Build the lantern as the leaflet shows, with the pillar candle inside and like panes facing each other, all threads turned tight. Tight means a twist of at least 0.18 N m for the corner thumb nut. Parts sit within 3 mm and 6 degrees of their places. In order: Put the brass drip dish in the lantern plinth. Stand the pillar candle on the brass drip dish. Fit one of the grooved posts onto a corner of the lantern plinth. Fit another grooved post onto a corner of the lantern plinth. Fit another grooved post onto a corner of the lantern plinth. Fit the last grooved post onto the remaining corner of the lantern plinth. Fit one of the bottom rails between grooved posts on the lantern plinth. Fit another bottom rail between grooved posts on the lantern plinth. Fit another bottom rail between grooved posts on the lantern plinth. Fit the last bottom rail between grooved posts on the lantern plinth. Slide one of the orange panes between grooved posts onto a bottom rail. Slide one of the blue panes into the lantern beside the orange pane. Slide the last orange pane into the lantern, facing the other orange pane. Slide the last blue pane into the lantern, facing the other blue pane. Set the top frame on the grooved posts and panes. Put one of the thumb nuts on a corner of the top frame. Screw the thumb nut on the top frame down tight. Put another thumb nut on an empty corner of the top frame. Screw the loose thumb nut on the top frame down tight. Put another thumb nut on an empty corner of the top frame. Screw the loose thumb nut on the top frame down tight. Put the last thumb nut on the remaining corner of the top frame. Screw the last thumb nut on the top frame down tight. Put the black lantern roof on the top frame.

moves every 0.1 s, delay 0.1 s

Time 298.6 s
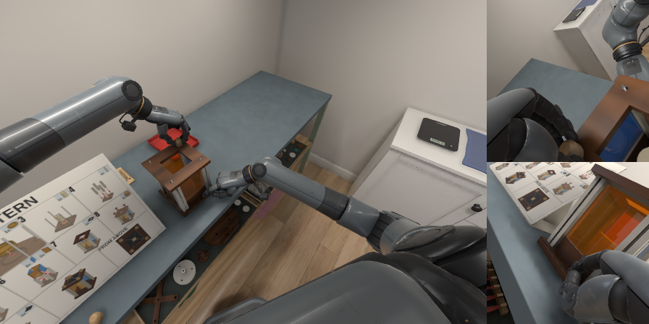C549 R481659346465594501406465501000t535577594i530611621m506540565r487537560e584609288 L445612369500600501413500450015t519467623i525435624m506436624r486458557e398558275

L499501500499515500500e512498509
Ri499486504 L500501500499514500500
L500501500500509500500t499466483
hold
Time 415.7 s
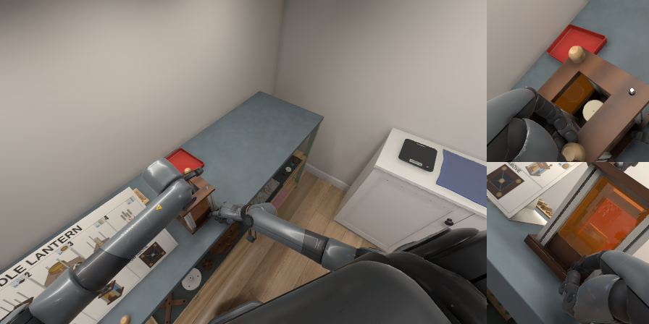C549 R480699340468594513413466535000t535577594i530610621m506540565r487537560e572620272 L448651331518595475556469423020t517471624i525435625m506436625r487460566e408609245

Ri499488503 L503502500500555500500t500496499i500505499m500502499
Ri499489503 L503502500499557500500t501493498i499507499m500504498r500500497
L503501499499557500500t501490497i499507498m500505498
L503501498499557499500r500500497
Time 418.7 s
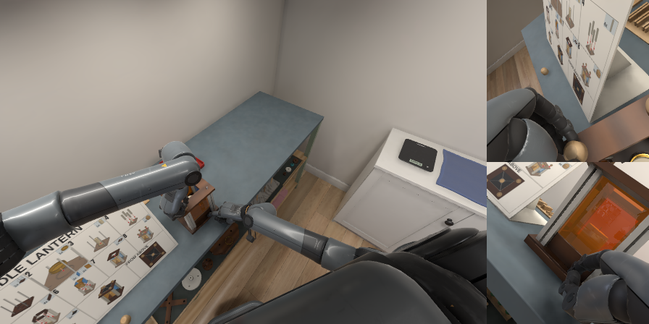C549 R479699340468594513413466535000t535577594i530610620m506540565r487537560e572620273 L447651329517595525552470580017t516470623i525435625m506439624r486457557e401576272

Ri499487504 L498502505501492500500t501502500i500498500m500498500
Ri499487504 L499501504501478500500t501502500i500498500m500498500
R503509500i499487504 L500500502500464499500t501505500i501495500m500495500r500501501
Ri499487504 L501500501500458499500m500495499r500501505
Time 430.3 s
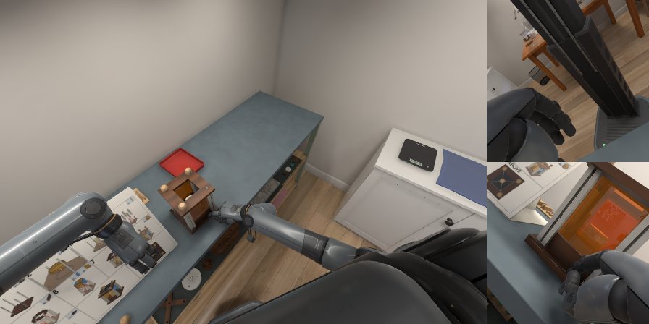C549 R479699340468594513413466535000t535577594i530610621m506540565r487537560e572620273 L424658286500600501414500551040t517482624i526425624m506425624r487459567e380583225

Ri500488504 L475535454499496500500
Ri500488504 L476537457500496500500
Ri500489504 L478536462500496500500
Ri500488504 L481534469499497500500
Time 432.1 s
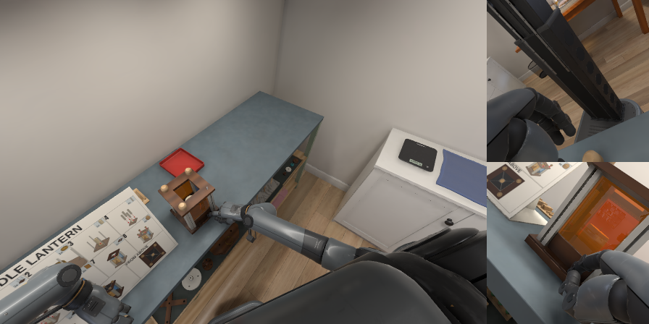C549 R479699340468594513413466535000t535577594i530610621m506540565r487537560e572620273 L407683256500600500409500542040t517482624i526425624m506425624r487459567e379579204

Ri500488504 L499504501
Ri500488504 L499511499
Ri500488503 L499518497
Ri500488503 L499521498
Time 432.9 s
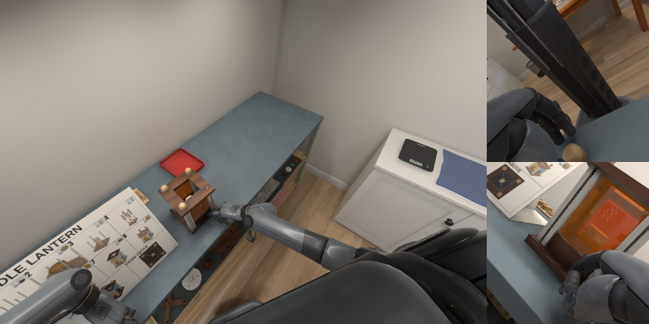C549 R480699340468594513413466535000t535577594i530610621m506540565r487537560e572620272 L407695254500600500409500542040t517482624i526425624m506425624r487459567e382586206

Ri500488503
Ri500488503
Ri500488503
Ri500488504 Lt500495500i500504500m500504500
Ri500488504 Lt500494500m500505500
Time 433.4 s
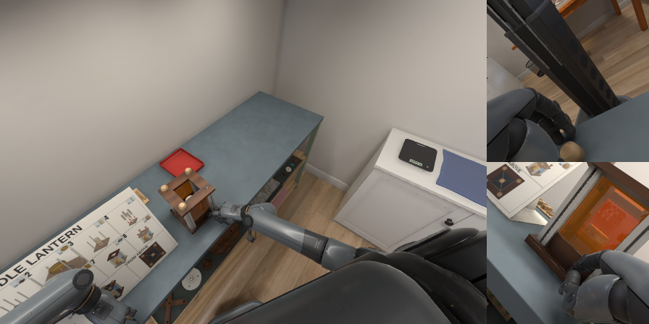C549 R480699340468594513413466535000t535577594i530610620m506540565r487537560e572620273 L407695254500600500409500542040t517482624i526425624m506425624r487459567e383587206

Ri500489504 Li500504500
Ri500488504 L500501501t500496500i500504500m500505500
Ri500488504 Lt500496500i500504500m500505500
Ri500488504 Li500504500
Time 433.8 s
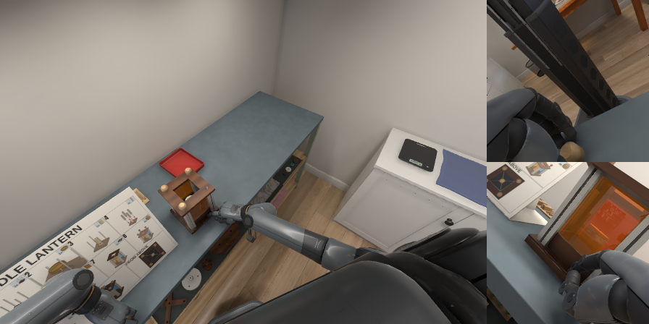C549 R479699340468594513413466535000t535577594i530610621m506540565r487537560e572620273 L407696254500600500409500542027t517475624i526431624m506432624r487459567e383587206

Ri500488503 Lt500496500i500504500m500505500
Ri500488503 Lt500496500i500504500m500505500
Ri500488503 Lt500496500i500504500m500505500
Ri500489504 Lt500501500i500504500m500499500
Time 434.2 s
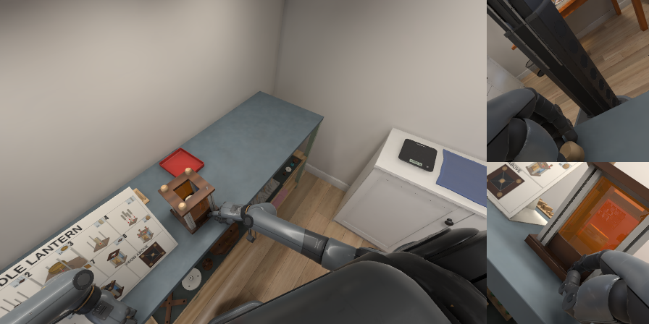C549 R479699340468594513413466535000t535577594i530610620m506540565r487537560e572620273 L407696254500600500409500542020t517472624i525435625m506436625r487459567e383587206

Ri500489504 Lt500494499i500501500m500502499r500500499
Ri500489504 Lt501486496i500504498m500506497r500500497
Ri500488504 Lt501483495i500505498m500508497
Ri500488503 Lt501487496m500507497r500500497
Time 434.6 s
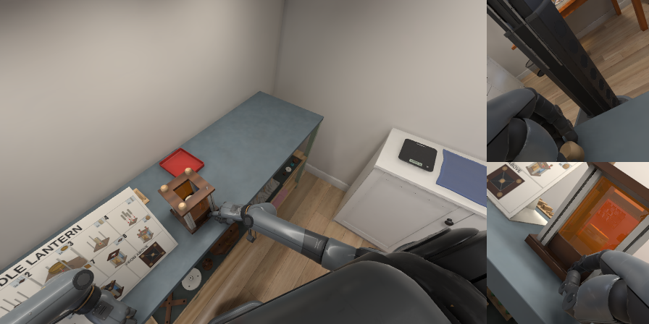C549 R479699340468594513413466535000t535577594i530610621m506540565r487537560e572620273 L407696254500600500409500542018t517470623i525435624m506436624r487459565e383587206

Ri500488503 Li499507498m500508497r500500497
Ri500488503 Lr500500497
Ri500488504 Lt501488497r500500497
Ri500488504
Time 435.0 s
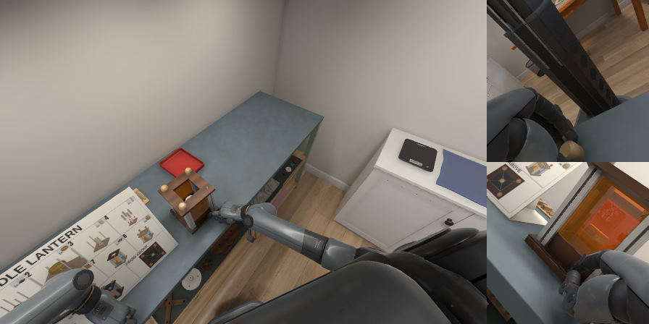C549 R480699340468594513413466535000t535577594i530610620m506540565r487537560e572620273 L407696254500600500409500542017t517470623i525436624m506437624r487459561e383587206

Ri500489504 Lm500507498r500500497
Ri500488504 L502497502
Ri500488504 L506491505
Ri500488503 L516488511500498500500t501487496r500499498
Ri500488503 L532489521500495500500
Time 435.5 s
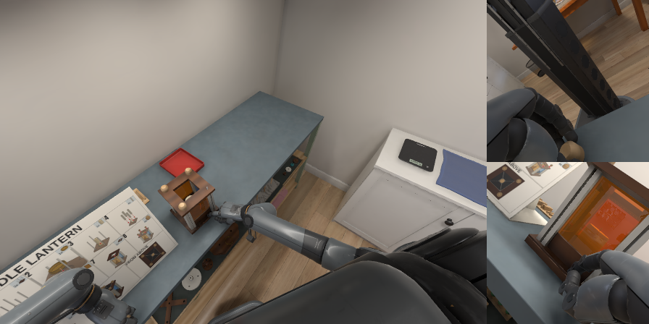C549 R480699340468594513413466535000t535577594i530610621m506540565r487537560e572620273 L408694255500600500409500542017t517470623i525436624m506437625r487459558e382586206

Ri500488503 L545489528500491500500
Ri500489504 L549487531500486500500r500499499
Ri500489504 L550485532500481500500
Ri500489504 L549483532500478500500t501485496m500508497
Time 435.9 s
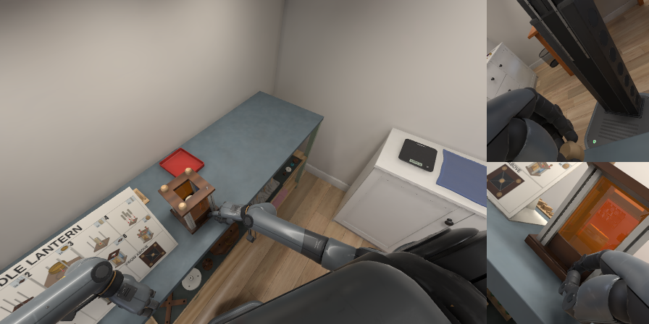C549 R479699340468594513413466535000t535577594i530610620m506540565r487537560e572620272 L426689266500600500404500529017t517470623i525436624m506437625r487458557e384590208

Ri500488504 L546480533501476500500t501483495i499508498m500509496
Ri500488503 L544478535501475500500t501481494i499509498m500510496
Ri500488503 L542476536501475500500
Ri500488503 L539474538501475500500
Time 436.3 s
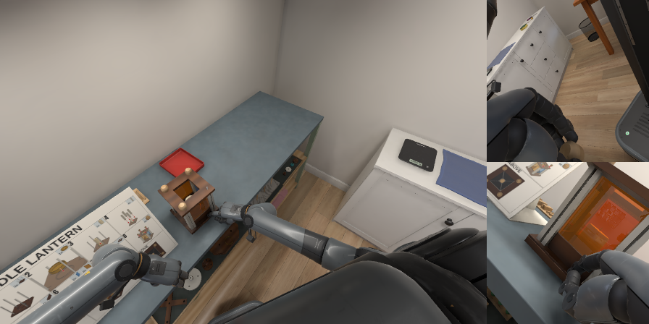C549 R480699340468594513413466535000t535577594i530610621m506540565r487537560e572620273 L449679282499600500401499489017t517470623i525436624m506437625r486458556e390598211

Ri500488504 L536472541501475500500
Ri500488504 L532470544501475500500
Ri500489504 L527470546501476500500
Ri500488504 L522470548500478500500
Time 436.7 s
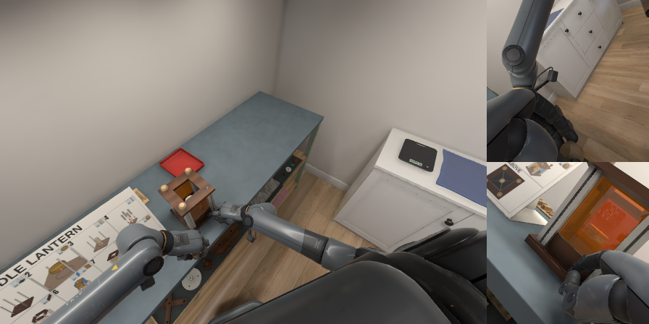C549 R479699340468594513413466535000t535577594i530610621m506540565r487537560e572620273 L463668298499600500409499458017t517470623i525436625m506437625r486458556e397606215

Ri500488504 L516471551500481500500
Ri500488504 L510473554501486500500
Ri500488503 L504475556501492500500
Ri500488503 L498478556
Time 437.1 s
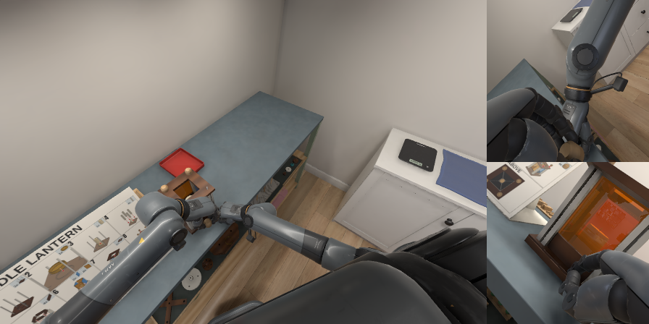C549 R479699340468594513413466535000t535577594i530610621m506540565r487537560e572620273 L471655320499600500425499434017t517470623i525436625m506437625r486458556e407613230

Ri500488503 L493484554
Ri500488504 L490490548
Ri500488504 L490496539
Ri500489504 L492502527
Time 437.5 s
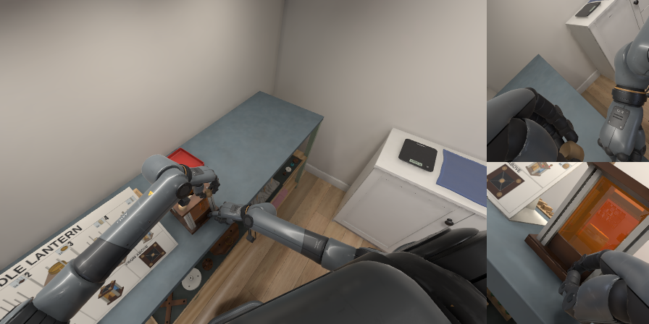C549 R479699340468594513413466535000t535577594i530610620m506540565r487537560e572620272 L469647342499600500426499432017t517470623i525436625m506437625r486458556e411608249

Ri500488504 L494505516500500500500
Ri500488504 L497503507
Ri500488504
Ri500488503
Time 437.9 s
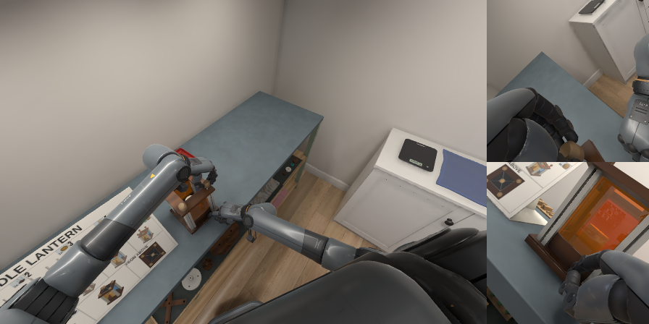C549 R479699340468594513413466535000t535577594i530610621m506540565r487537560e572620272 L467648351499600500426499432017t517470623i525436625m506437625r486458556e412606255

Ri500488503
Ri500488503
Ri500488504
Ri500488504 L500502501
Ri500488504
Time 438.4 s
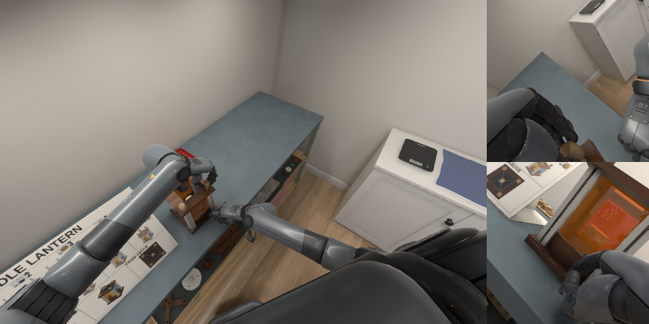C549 R479699340468594513413466535000t535577594i530610620m506540565r487537560e572620272 L467648350499600500426499432017t517470623i525436625m506437625r486458556e412606255

Ri500488504
Ri500488504
Ri500488504 Lt502482495i499510497
Ri500488504
Ri500488503 L499502501
Ri500488503 L499503500501500499500t502486496i499507498m500508497
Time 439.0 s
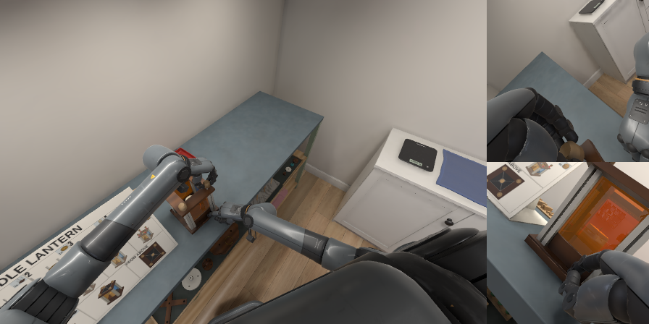C549 R479699340468594513413466535000t535577594i530610621m506540565r487537560e572620273 L467648350499600500426499432017t517470623i525436624m506437625r486458556e412606255

Ri500488503 L498504500t502488496m500507497
Ri500488504 L498503501501500498500
Ri500488504 L499503501501500498500
Ri500488504 L499504500501500499500
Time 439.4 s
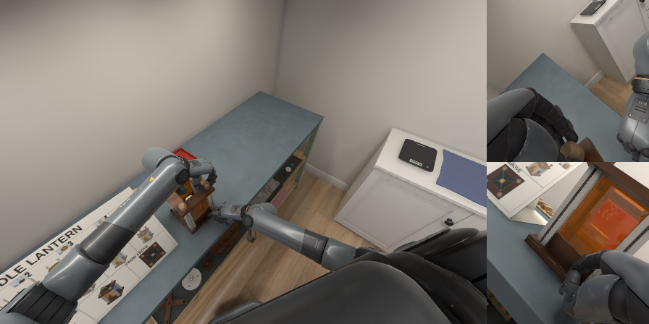C549 R480699340468594513413466535000t535577594i530610620m506540565r487537560e572620273 L466649350501600502426502432017t518470623i525436625m506438624r486458556e412606254

Ri500488504 L500504501
Ri500488504 L500505501
Ri500488504 L500506501
Ri500488503 L500506501
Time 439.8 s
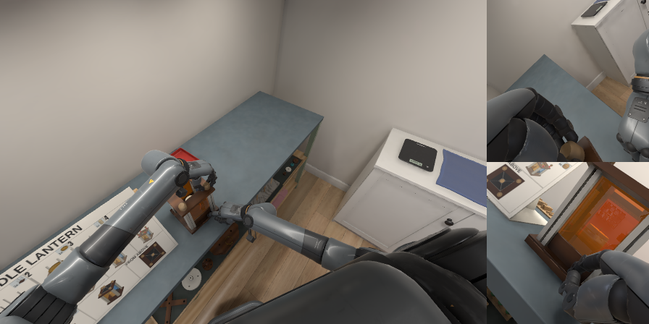C549 R479699340468594513413466535000t535577594i530610621m506540565r487537560e572620273 L466651350501600503426503432017t518470623i525436625m506438624r486458556e412607253

Ri500488503 L500500501t500486497
Ri500488503 Lt500484496i499508498m500508497
Ri500488504 L499501501
Ri500488504
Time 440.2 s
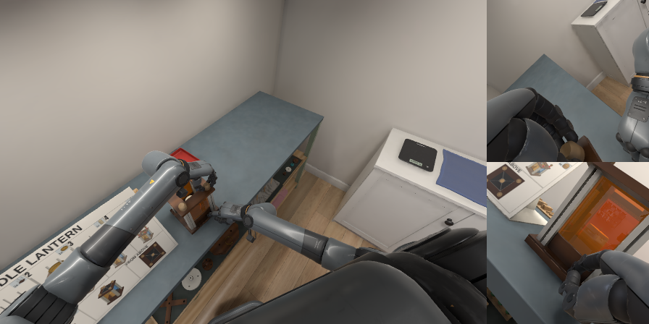C549 R479699340468594513413466535000t535577594i530610620m506540565r487537560e572620272 L466651350501600503426503432017t518470623i525436625m506438624r486458556e412607253

Ri500489504
Ri500488504
Ri500488504 L500501501500501500500t500487496m500508497
Ri500488503 L500502501500514500500t500488496i500507497m500507497
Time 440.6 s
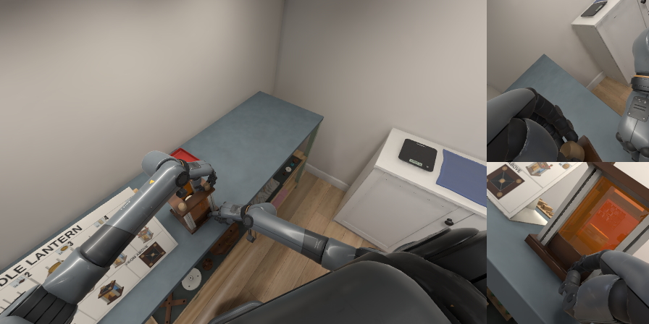C549 R479699340468594513413466535000t535577594i530610621m506540565r487537560e572620273 L466651350501600503426503433017t517470623i525436625m506437625r486458556e412607253

Ri500488503 L500502500500533501500
Ri500488503 L500502501500543501500t501486496i499507498m500508497
Ri500489503 L500502501500546501500t501484496i499508498
Ri500489504 L500502500500546501500t502482495i499509498m500509497
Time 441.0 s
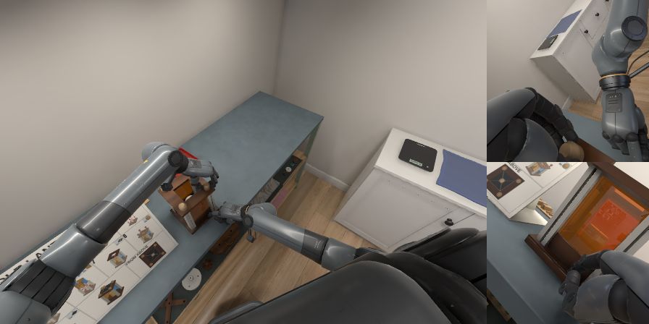C549 R480699340468594513413466535000t535577594i529609620m506540565r487537560e572620272 L466651350501600503401502484017t517470623i525436624m506437624r486458556e413597266

Ri500488504 L501503500500546501500m500509496
Ri500489504 L501503501500546501500
Ri500488504 L501502501500546501500
Ri500489503 L501502500500532501500
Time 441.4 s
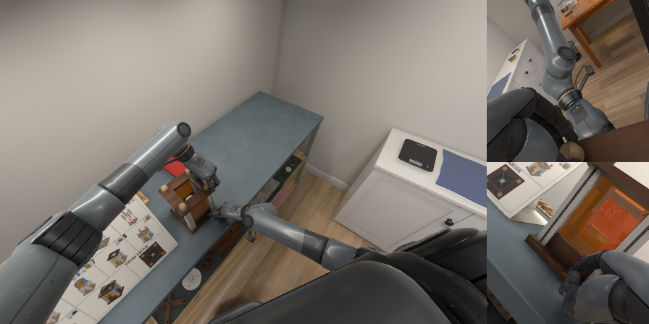C549 R480699340468594513413466535000t535577594i530610621m506540565r487537560e572620273 L466651351502600503414500551016t517470624i525437624m506438624r486458556e428585282

Ri500488503 L502502500500513501500
Ri500489503
Ri500488504 L500502500
Ri500489504
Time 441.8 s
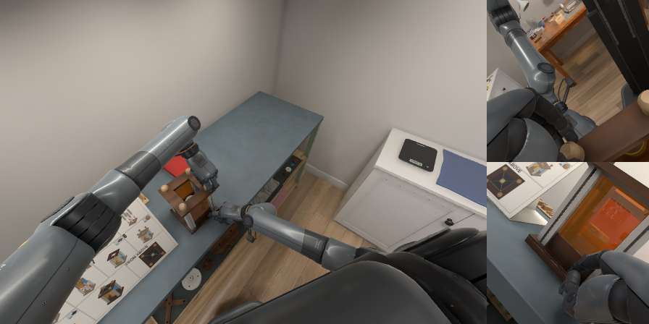C549 R480699340468594513413466535000t535577594i530610620m506540565r487537560e572620273 L466651350502600503421500561016t518470624i525437624m506438624r486458556e432582284

Ri500489504 Lt501483494m500507497
Ri500489504 L501502501498499501500t500492498i500503499m500503499
Ri500489503 L500502501497498502500t500501500i500499500m500499500
Ri500488503 L500502501498497503500
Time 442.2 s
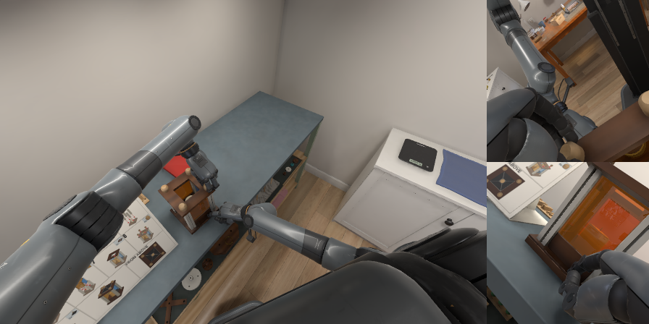C549 R480699340468594513413466535000t535577594i530610621m506540565r487537560e572620273 L466651351501600501420500560018t517472624i525437624m506438624r486458556e433581285

Ri500489503 L500502501500494503500t500501500i500498500m500498500
Ri500489503 L501502501502483504500t500501500i500497500m500497500
Ri500489504 L501502501503469507500t500502500i500496500m500496500
Ri500488504 L501501500503460510500t500504499i500495500m500494500r500501504
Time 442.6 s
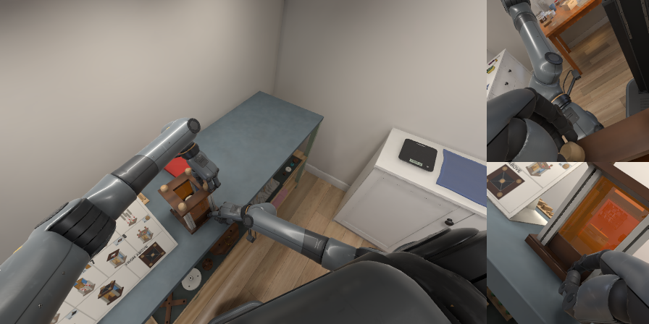C549 R479699340468594513413466535000t535577594i530610620m506540565r487537560e572620272 L466652350493600502407493537024t517475624i525434624m506435624r486458556e425587280

Ri500488504 L502500501502453512500r500503506
Ri500488504 L503499503501447513500t500502500r500502508
Ri500489503 L503499504498445512500
Ri500489503 L503499505497445510500r500500504
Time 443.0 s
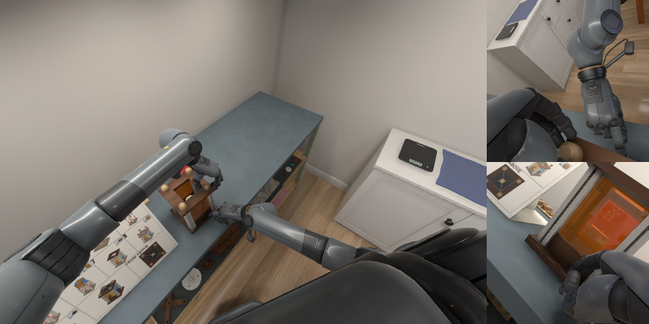C549 R480699340468594513413466535000t535577594i530610621m506540565r487537560e572620273 L467651350476596489410474464031t517478623i526430624m506430624r487460564e416594271

Ri500489503 L500499506498444506500
Ri500489504 L499500504499443502500r500500502
Ri500489504 L497500503500443500500
Ri500488504 L497501503501443500500
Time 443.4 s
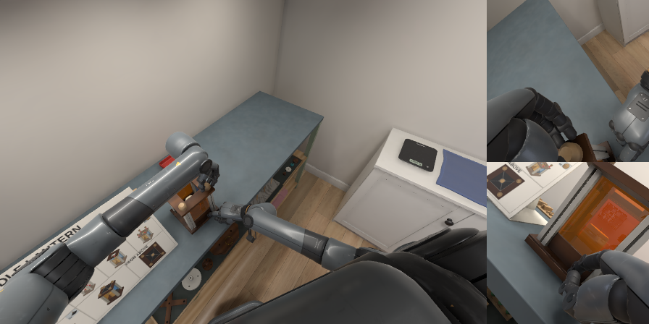C549 R480699340468594513413466535000t535577594i530610621m506540565r487537560e572620273 L467651350490595470469468410031t517478624i526430624m506430624r487460566e419600266

Ri500488503 L497501504501443500500
Ri500488503 L498501503500443501500e516507500
Ri500489503 L497501502499443501500e508496508
Ri500489504 L497500502500448501500e503490513
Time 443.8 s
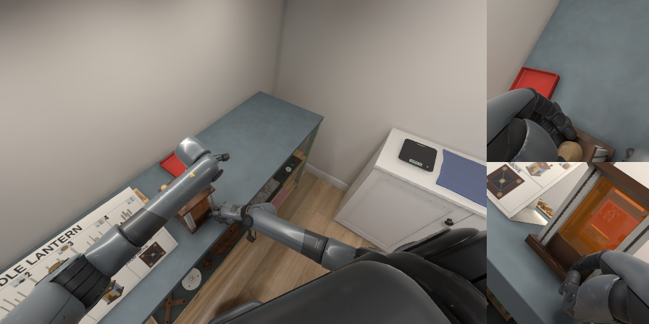C549 R479699340468594513413466535000t535577594i530610620m506540565r487537560e572620273 L467651351514595471539468414031t517478624i526430624m506430624r487460567e424604265

Ri500489504 L498500501500468501500e501492510
Ri500489504 L499500501500489501500
Ri500488503 L499501501500498500500
Ri500488503
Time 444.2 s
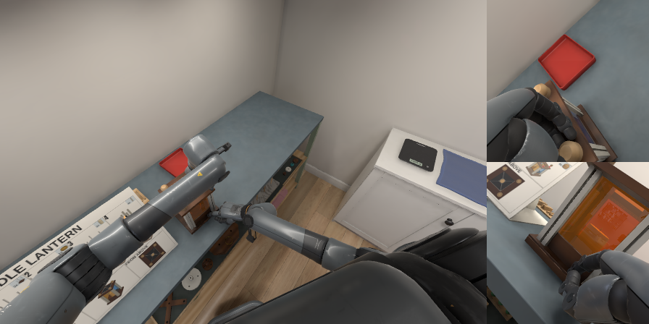C549 R479699340468594513413466535000t535577594i530610621m506540565r487537560e572620272 L466651351523595479570469436031t517478624i526430624m506430624r487460567e425601268

Ri500488503 L499500502t500496500i500501501m500502501
Ri500489504 L499500502500501500500t500494500i499507501m500507501
Ri500489504 L499500502500503500500i499509500m500504500
Ri500489504 L499500501499505500500t500495500i499507500m500506500
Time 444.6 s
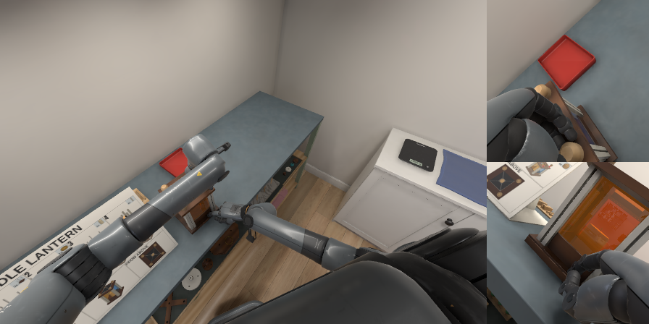C549 R480699340468594513413466535000t535577594i530610620m506540565r487537560e572620272 L466651351523595479569469435024t517474624i525433625m506433625r487460567e425601268

Ri500488504 L500501501499510500500t500495500i500503499m500500499
Ri500488504 L501501502500528500500t500499499i500503499m500501499
Ri500488503 L502502501500547500500t500496499i500505499m500503499r500500499
Ri500488503 L502502500500556500500t500493497i500506498m500506498r500500497e476485500
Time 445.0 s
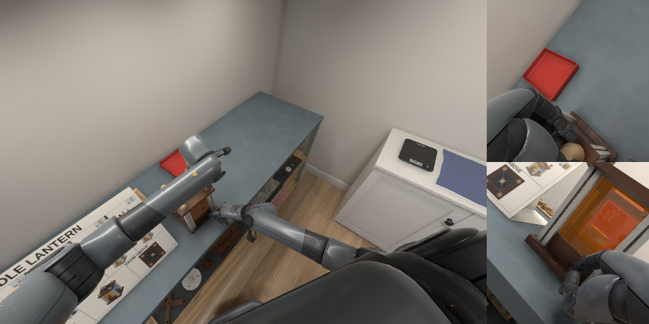C549 R479699340468594513413466535000t535577594i530610621m506540565r487537560e572620273 L466651351512595471537469412019t517471624i525437625m506435624r487460567e419599268

Ri500488503 L502502500500558499500t500490497i499507498
Ri500489503 L502502499500557499500r500500497
Ri500489504 L501502498500557499500r500500497
Ri500489504 L501502498500558500500t500491498r500500497
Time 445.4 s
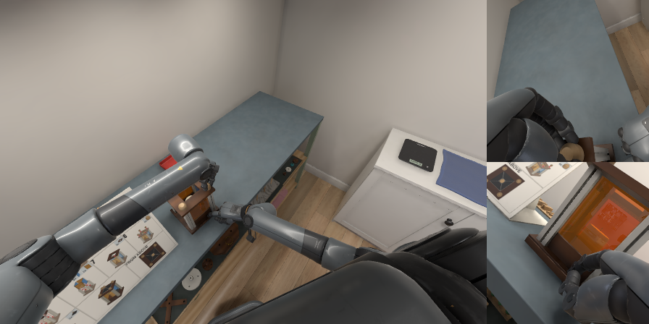C549 R479699340468594513413466535000t535577594i529610620m506540565r487537560e572620273 L467651351489595471466469411018t517471623i525438625m506435624r487460563e413594269

Ri500489504 L500502498500558500500r500500497
Ri500488504 L499502498499557500500r500500497
Ri500488504 L499502499499557500500
Ri500488504 L498502499499558499500r500499498
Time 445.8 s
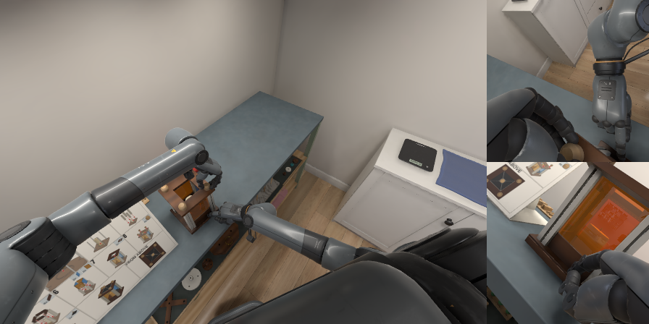C549 R479699340468594513413466535000t535577594i530610621m506540565r487537560e572620273 L466651350470595490410469469018t517471623i525438625m506436624r487460559e413587275

Ri500488503 L498502499499558499500
Ri500488503 L497503500499558500500
Ri500488503 L497503500499557500500r500499499
Ri500489503 L497502501500557500500
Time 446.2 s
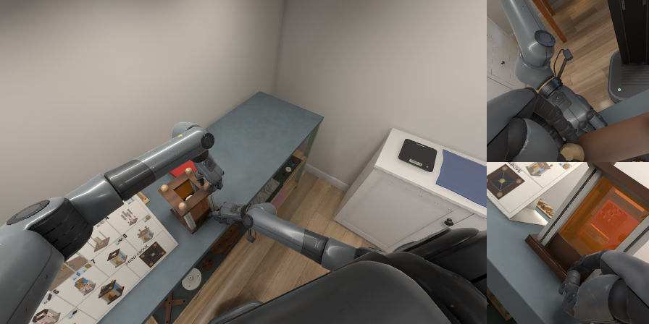C549 R480699340468594513413466535000t535577594i529610621m506540565r487537560e572620273 L466651350474595516419469550018t517471623i525438625m506436624r487459558e420581282

Ri500489503 L497502501500558500500
Ri500489504 L497503502499558500500r500499499
Ri500489504 L498502503499557501500e512489508
Ri500489504 L498502504500557501500
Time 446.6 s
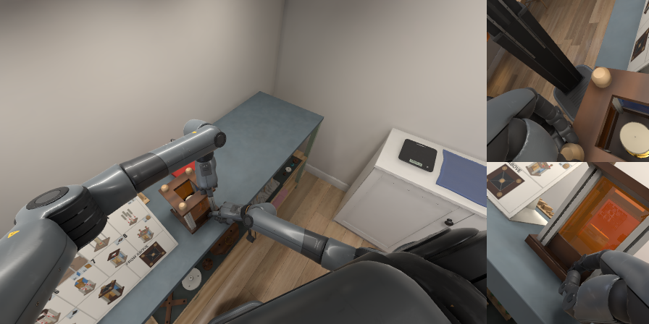C549 R480699340468594513413466535000t535577594i530610621m506540565r487537560e572620273 L465651351499595531496469595018t517471623i525438625m506436624r486457557e428576287

Ri500489503 L499502504500554500500
Ri500489503 L500502503500534500500
Ri500489503
Ri500489503
